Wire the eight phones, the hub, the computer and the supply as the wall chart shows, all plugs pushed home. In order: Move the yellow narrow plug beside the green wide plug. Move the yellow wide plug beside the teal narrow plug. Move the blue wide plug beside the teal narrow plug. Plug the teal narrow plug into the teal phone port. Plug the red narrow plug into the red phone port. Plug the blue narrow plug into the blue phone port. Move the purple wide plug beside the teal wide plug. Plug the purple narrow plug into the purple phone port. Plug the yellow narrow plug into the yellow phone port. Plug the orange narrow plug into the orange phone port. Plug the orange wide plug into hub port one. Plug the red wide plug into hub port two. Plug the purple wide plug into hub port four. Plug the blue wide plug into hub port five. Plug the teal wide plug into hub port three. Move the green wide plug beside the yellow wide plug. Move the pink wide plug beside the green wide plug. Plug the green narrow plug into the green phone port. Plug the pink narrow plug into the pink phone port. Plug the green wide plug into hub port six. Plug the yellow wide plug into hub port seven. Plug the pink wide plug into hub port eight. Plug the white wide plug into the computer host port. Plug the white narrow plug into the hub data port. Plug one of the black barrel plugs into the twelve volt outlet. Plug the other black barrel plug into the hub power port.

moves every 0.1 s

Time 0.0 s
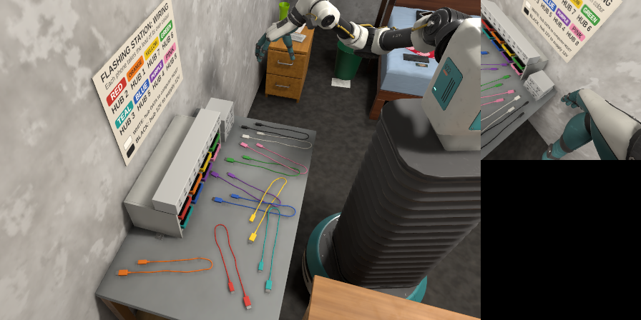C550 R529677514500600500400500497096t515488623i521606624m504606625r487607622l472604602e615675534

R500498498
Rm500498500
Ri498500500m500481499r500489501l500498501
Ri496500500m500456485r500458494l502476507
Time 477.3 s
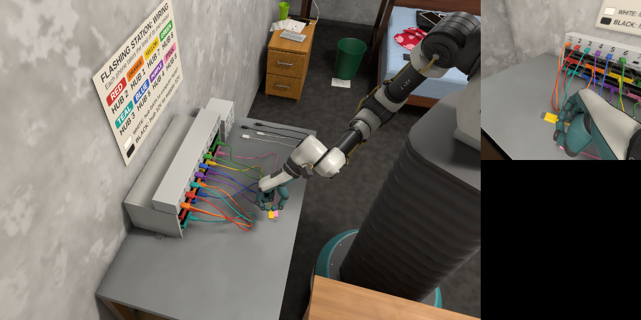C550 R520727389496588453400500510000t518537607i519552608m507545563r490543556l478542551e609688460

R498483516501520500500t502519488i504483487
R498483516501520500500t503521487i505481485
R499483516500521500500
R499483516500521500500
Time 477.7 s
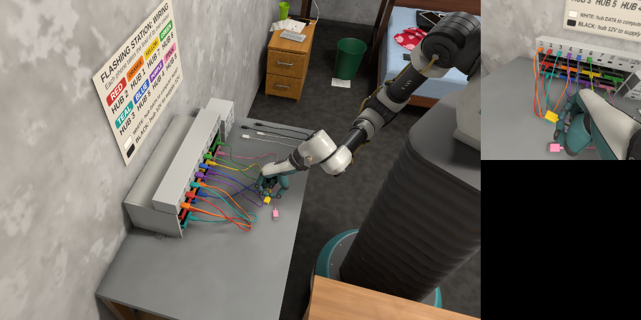C550 R519720397482588456408500539000t518538607i519552609m507545563r490543556l478542551e612688460

R498483516501520500500t503520486
R498482515501520500500
R498479515500521500500
R498474515500521500500
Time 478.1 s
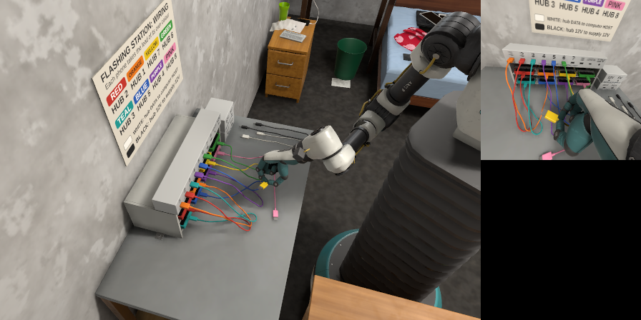C550 R517712405470588464424500565000t518538607i519552609m507545563r490543556l478542551e611689457

R494472516501521499500
R489474516501521499500
R485483517501521500500
R482492518501520500500
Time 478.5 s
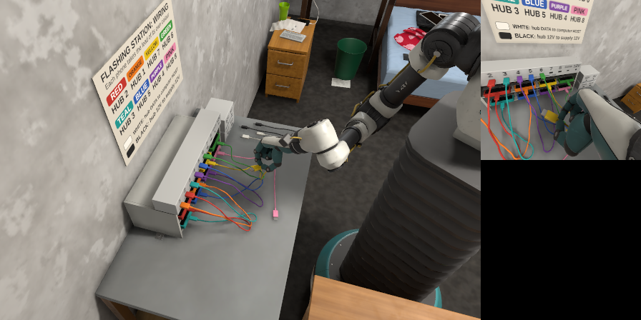C550 R513704412461588473444500583000t518538607i519552609m507545563r490543556l478542551e603689453

R482497518501520500500t502519488i504482486
R482498518500521500500t502517489i504484487r500500499
R483499518500521499500t502512492i503487491m500500499l500500499
R483499517501520499500t501510494i502489493
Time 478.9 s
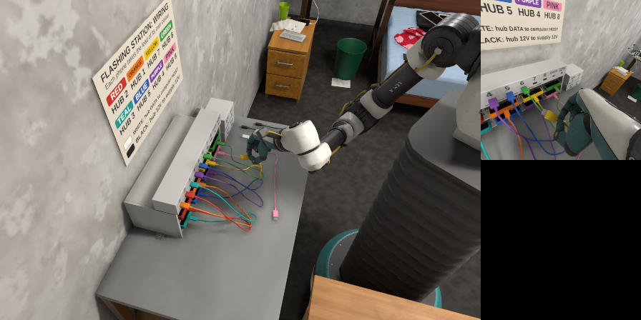C550 R504703421455589487474501597000t518538607i519552609m507545562r490543556l478542551e593687450

R484500513501520499500
R484501510501521499500
R485503507501521498500
R486504504500520498500
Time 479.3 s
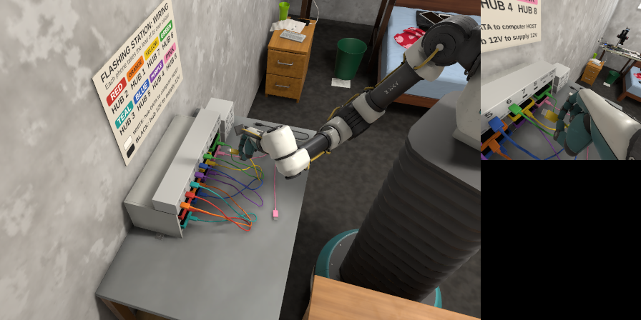C550 R497705426456590502504500600000t518538607i520552609m507545562r490543555l478542550e584685442

R487504503500519498500
R487504503500518498500
R491503503500514498500
R494501502500510499500
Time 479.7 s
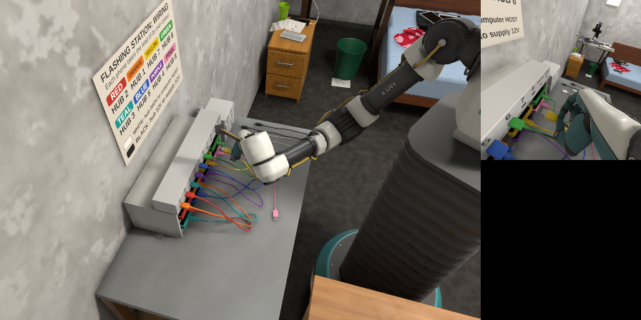C550 R492707428460591512527500596000t518538607i520552609m507545562r490543555l478542550e575681433

R498499501500505500500
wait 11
R501498500
hold
hold
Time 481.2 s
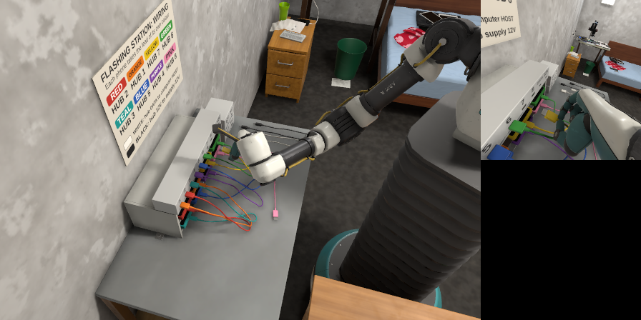C550 R492707428460591513530500595000t518538607i520552609m507545562r490543555l478542550e574680431

R499498501500500498500
R496499502499500496500
R494499502498499496500
R494498502498499495500
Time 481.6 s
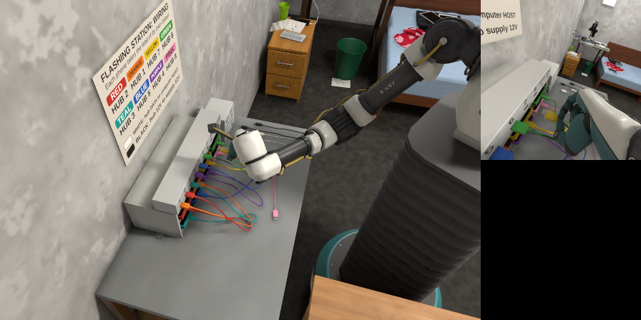C550 R490708429464593511530500596000t518538607i520552609m507545562r490543555l478542550e572678431

R494498502498499495500
R494498502498499495500
R495498502498499495500
R495497502498500494500
